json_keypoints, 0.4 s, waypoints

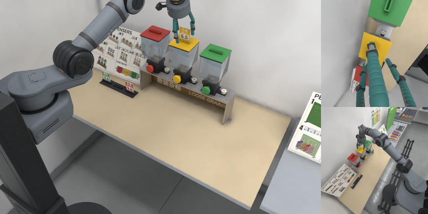R 779 -163 440, 31 1 -95, -46 -87 -16, 80. Base. Camera -329 -772 1164, 60 40 -69, 55 -84 -1
{"arm": {"points": [741.8, -163.8, 554.3, 801.8, -119.0, 448.0, 755.7, -206.2, 432.2]}, "base": [0.0, 0.0, 0.000]}

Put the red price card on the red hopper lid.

{"arm": {"points": [710.6, -145.8, 577.9, 770.6, -101.1, 471.7, 724.5, -188.3, 455.9]}, "base": [0.0, 0.1, 0.000]}
